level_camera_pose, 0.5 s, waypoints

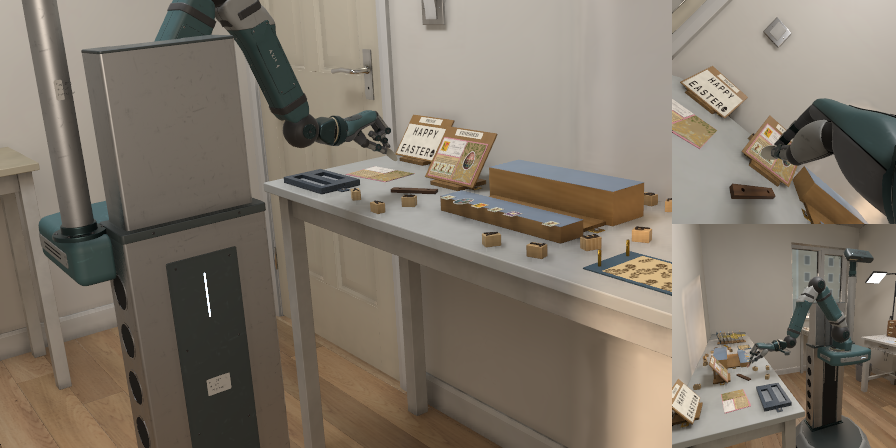R 80 372 1865, 56 74 37, 62 -67 41, 0, tips 15 41 125, 16 52 126, 7 44 66. Base. Camera 1283, -2 28 96, 100 8 0
R520593716556574537562433541000t500500500i500500500m500500500 B500500500

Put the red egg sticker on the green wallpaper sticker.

R520593716557573538561432541000t502505499i501494498m500500499 B596500500
